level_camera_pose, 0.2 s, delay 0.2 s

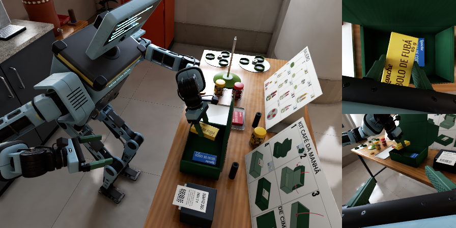R -230 650 514, 84 27 47, 49 -3 -87, 110. L 145 739 695, 36 92 -19, -48 1 -88, 54. Base. Camera 856, 0 68 73, 100 -1 0
R442662378584527547549497413110 L536685424536592481452501412054 B500500500

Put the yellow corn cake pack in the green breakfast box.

L539692423539591488467501406049
